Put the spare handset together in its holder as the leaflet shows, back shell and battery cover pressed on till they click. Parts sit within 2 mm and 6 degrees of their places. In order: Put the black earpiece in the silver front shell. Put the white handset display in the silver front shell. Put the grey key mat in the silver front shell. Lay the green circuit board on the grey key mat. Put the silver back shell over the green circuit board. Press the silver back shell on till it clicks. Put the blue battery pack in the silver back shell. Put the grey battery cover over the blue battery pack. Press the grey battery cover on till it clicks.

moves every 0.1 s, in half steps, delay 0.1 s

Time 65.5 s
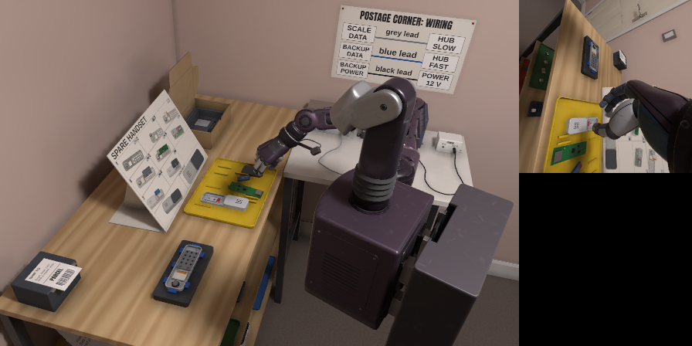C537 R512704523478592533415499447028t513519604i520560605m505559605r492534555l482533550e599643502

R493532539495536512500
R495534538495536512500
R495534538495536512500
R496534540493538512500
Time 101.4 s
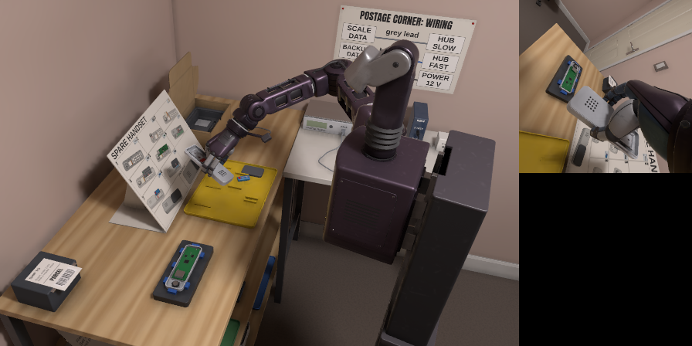C537 R474690507466593513439488422044t513512605i520568605m505569605r491536547l482535543e560637546

R458476472483536506500
R456486472483536506500
R455496470483538506500
R455504468481538507500
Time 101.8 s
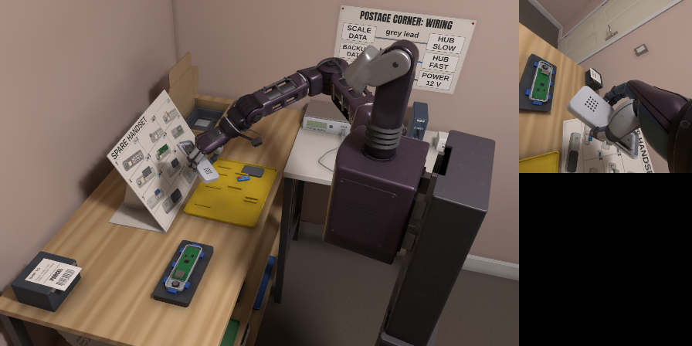C537 R466685502464593511423478441044t513512605i520568605m505569605r491536547l482535543e554639545

R454514464481538505500
R455522462483538504500
R458532457482538502500
R463540452483538498500
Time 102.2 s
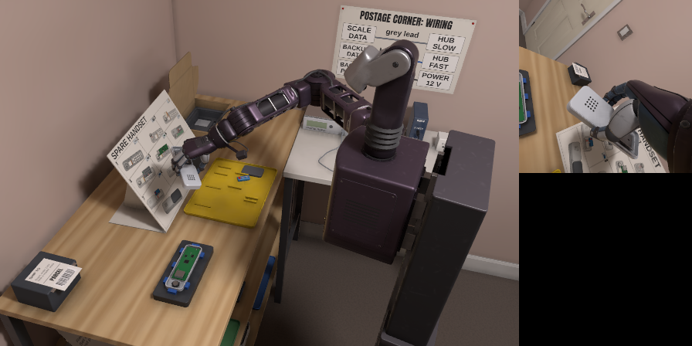C537 R457688495464593509412469465044t513512605i520568605m505569605r491536547l482535543e544649540

R471552443484536494500e440552459
R479562435485536489500
R490570426486534485500
R498576420487532481500
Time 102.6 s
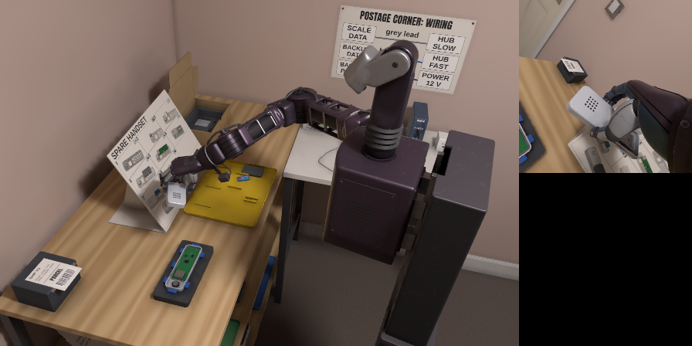C537 R451699484471596506405472491044t513512605i520568605m505569605r491536547l482535543e532660531

R506582416488530478500
R511586415492530477500
R516588416494526475500e454550423
R519586419494524477500e456534424
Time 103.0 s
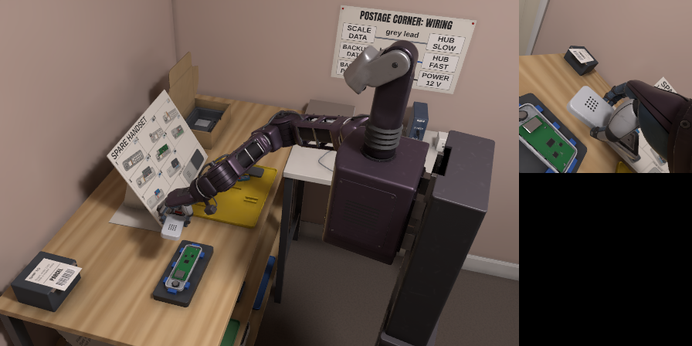C537 R453716468486599503402486513044t513512605i520568605m505569605r491536547l482535543e522671517

R516578434495520481500e463520435
R512566451498514486500
R509550471499508490500
R505536486
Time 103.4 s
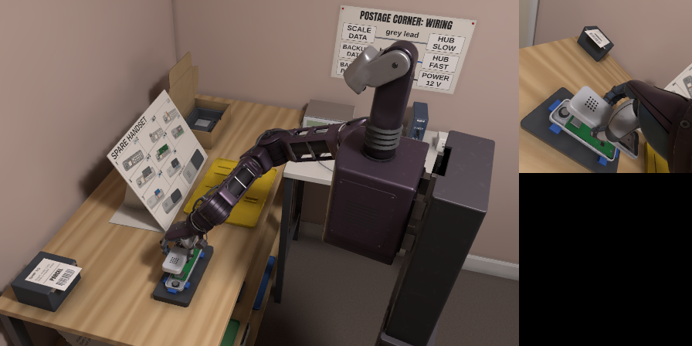C537 R456731456500600501403500525044t513512605i520568605m505569605r491536547l482535543e517676506

R503522495
hold
hold
hold
